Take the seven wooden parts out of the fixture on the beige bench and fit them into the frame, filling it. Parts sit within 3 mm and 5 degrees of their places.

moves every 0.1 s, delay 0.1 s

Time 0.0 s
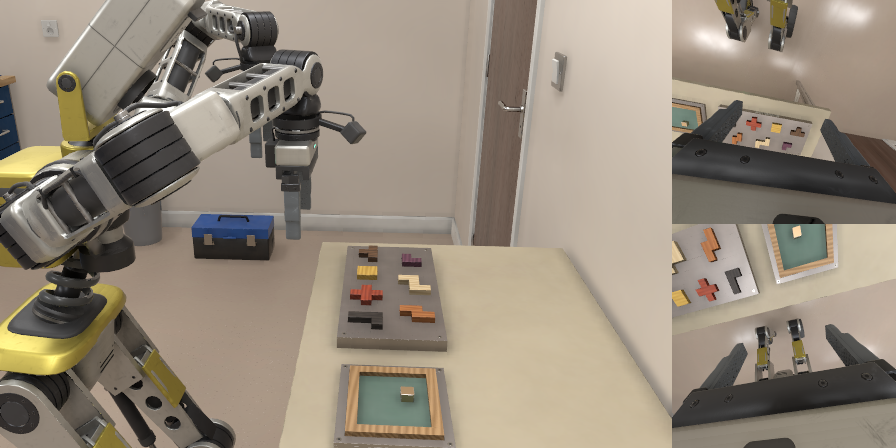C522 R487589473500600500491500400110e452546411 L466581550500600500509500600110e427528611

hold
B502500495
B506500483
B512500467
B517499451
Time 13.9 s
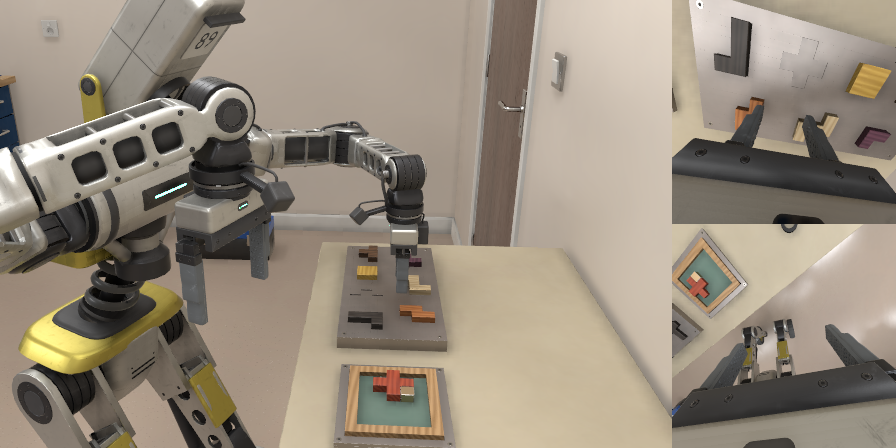C522 R470589415500600500454500411110e409552380 L532639523500600500508500600055e508590589

L508500551
L508500551
L508500550
L508500547
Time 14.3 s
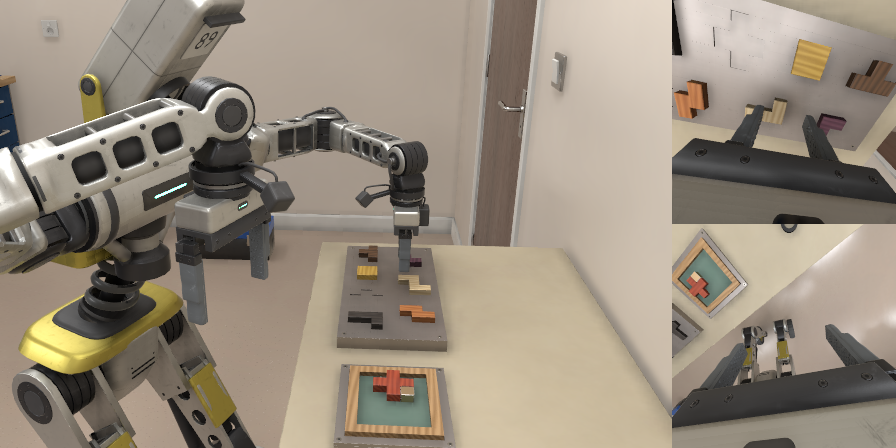C522 R470589415500600500454500411110e409552380 L536639546500600500508500600055e495585603

L507502541
L506503533
L504504523
L502505513
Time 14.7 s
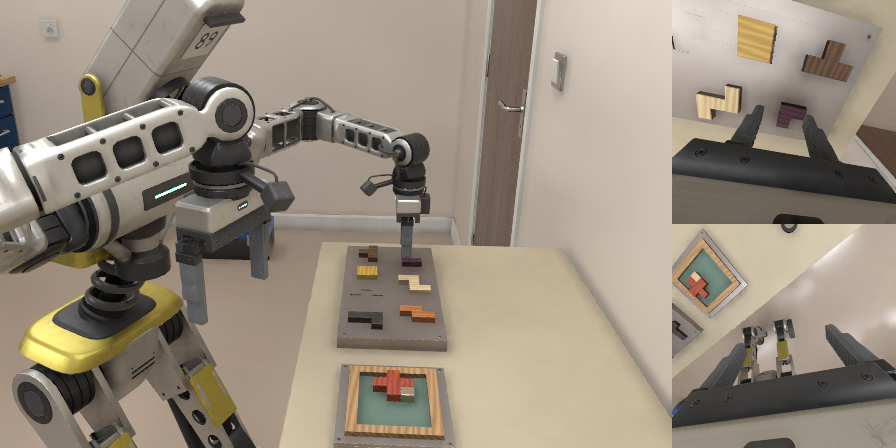C522 R470589415500600500454500411110e409552380 L538640562500600500508500600055e485581610

L501505506
L501505502
L500503501
hold
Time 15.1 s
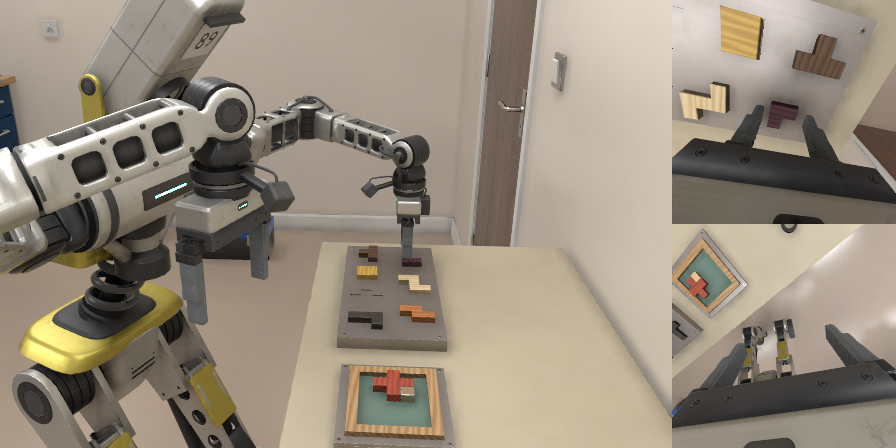C522 R470589415500600500454500411110e409552380 L539642564500600500508500600055e484580611

hold
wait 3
L500503500
L500506499
L500508499
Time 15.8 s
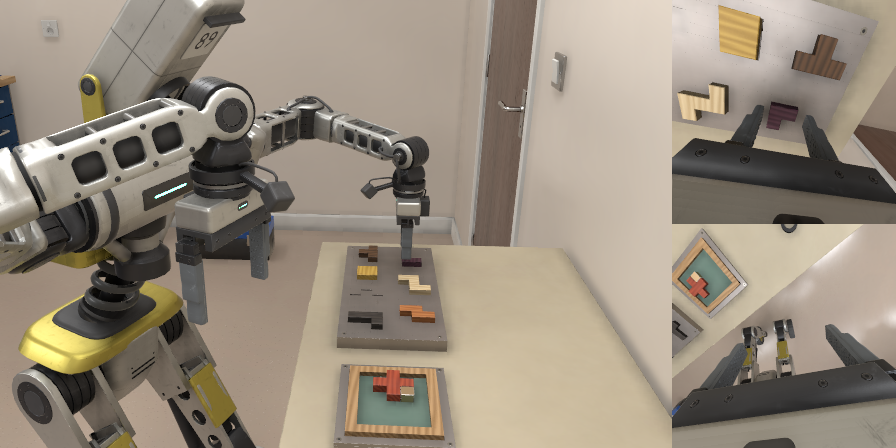C522 R470589415500600500454500411110e409552380 L539643565500600500508500600055e484580611

L500508500
L500507500
L500506500
L500504500
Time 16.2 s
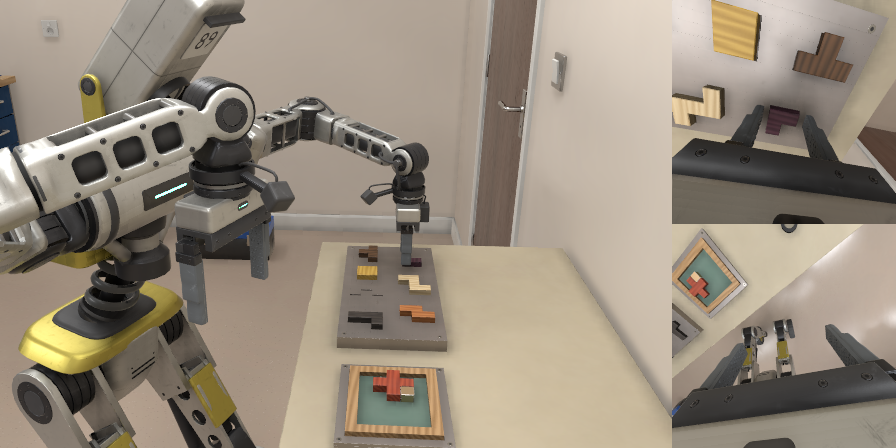C522 R470589415500600500454500411110e409552380 L539646564500600500508500600055e484581610

L500502500
hold
L500500500500500500477
hold
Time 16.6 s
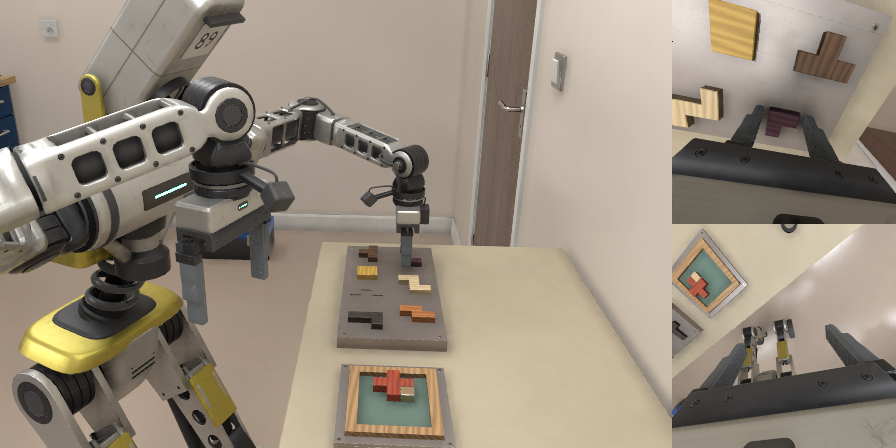C522 R470589415500600500454500411110e409552380 L539647564500600500508500600050e484581610

hold
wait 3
L500494500
L500488499500499500500
L499482495500496500500
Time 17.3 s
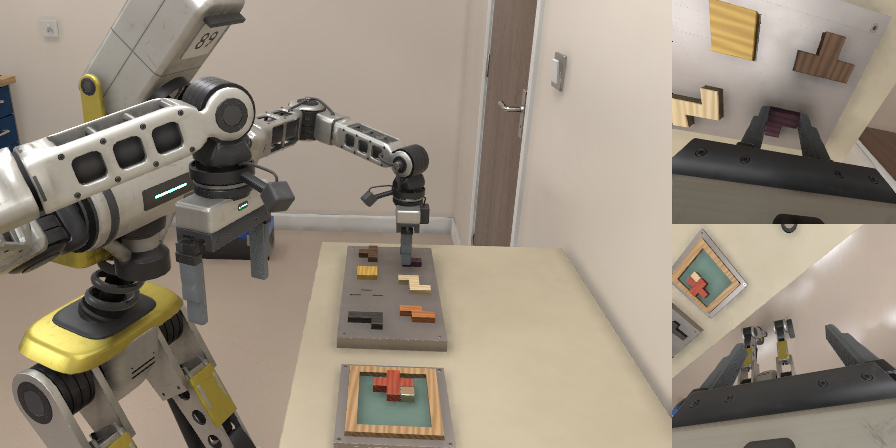C522 R470589415500600500454500411110e409552380 L539646564500600500508500600041e484581610

L499479490500492500500
L499484485500487500500
L499492481500484500500
L499497479500482500500
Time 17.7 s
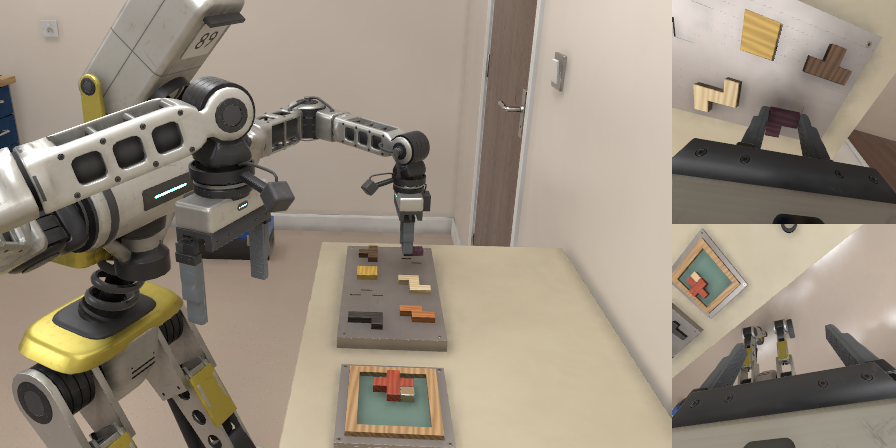C522 R470589415500600500454500411110e409552380 L538639560500600500496500600041e486581610

L500499478500481500500
L499500478499481500500
L499500478499481500500
L499500478500481500500
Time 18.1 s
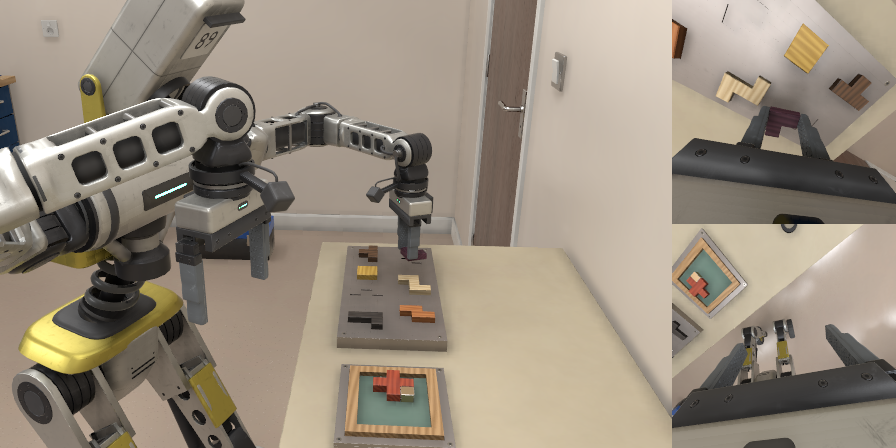C522 R470589415500600500454500411110e409552380 L538638551500600500469500595041e491584606

L499500477500481500500
L499500477500481500500
L499500478500482500500e513501489
L499500478500481500500e514502486
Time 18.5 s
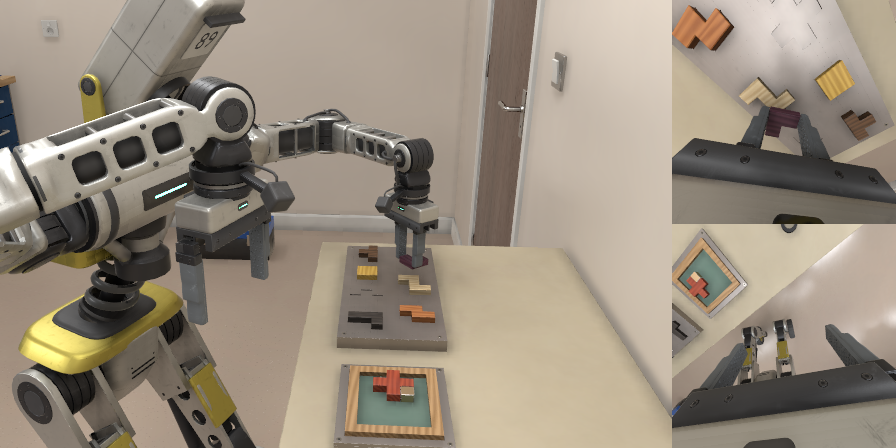C522 R470589415500600500454500411110e409552380 L538638541500600500443500582041e497587601

L499500478499481500500
L498501478499481500500
L499500478500481500500
L499500478500481500500
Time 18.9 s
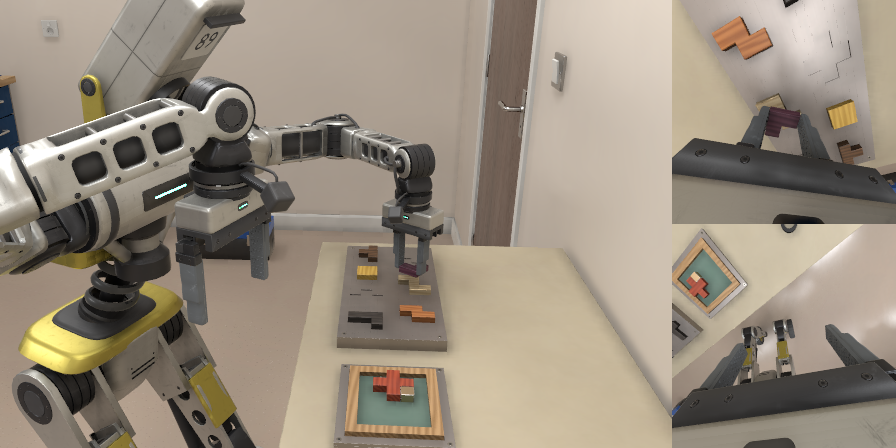C522 R470589415500600500454500411110e409552380 L537638532500600500423500563041e503588595

R500500500 L499500478500481500500
L499500478500481500500
L499500478500481500500
L499500478500481500500
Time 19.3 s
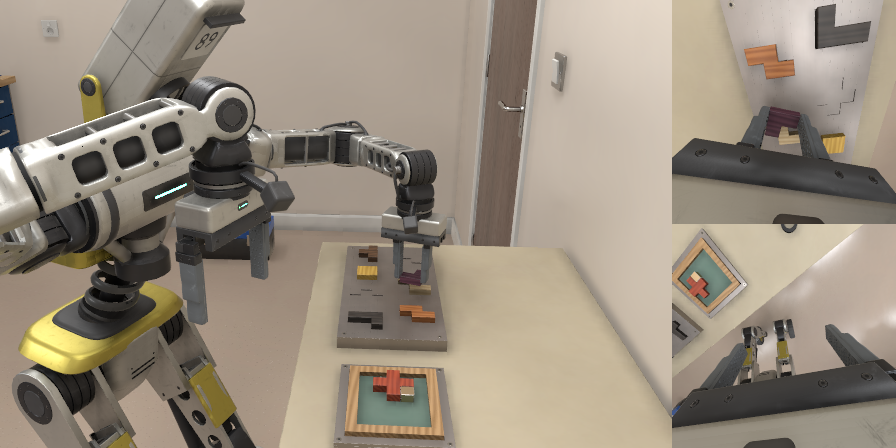C522 R470589415500600500454500411110e409552380 L537638522500600500408500539041e508590588

L499500478500481499500
L499500478500481499500
L499500478499481500500
L499500478499481500500
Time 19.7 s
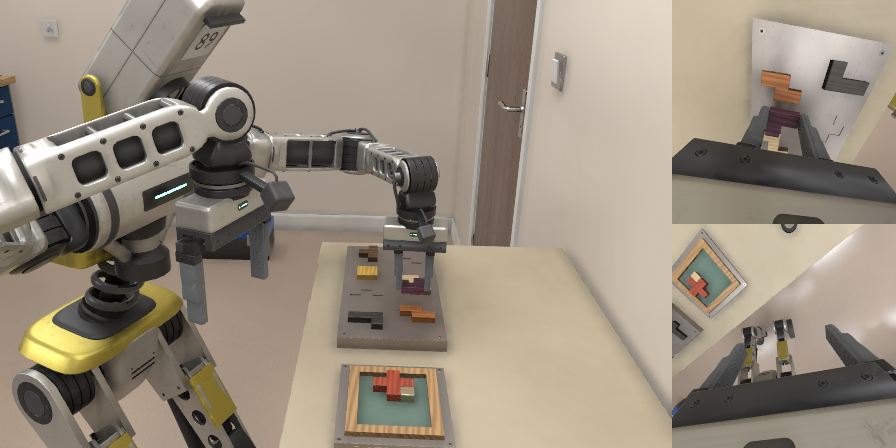C522 R470589415500600500454500411110e409552380 L536638513501600500401501511041e513592580

L499499478500481500500
L499499477500481500500
L499500478500481500500
L499501478500481500500
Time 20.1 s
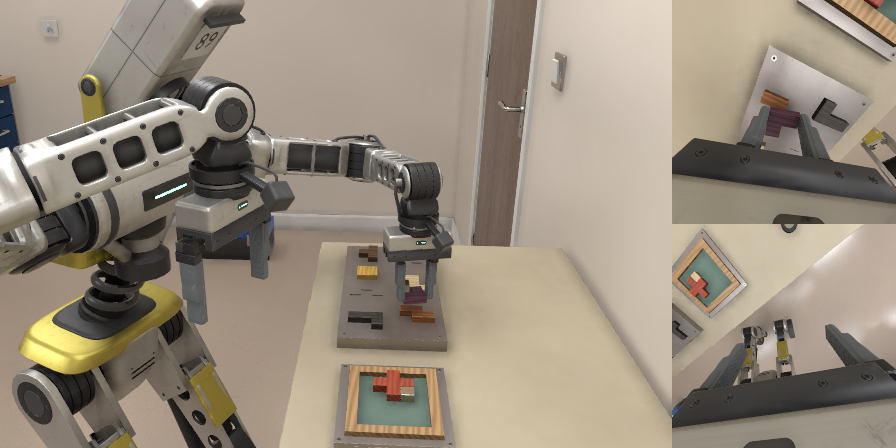C522 R470589415500600500454500411110e409552380 L536638503500600500402500483041e516594571

L499500478500481500500
L499500478500481500500
L499500478499481500500
L499500478499482499500
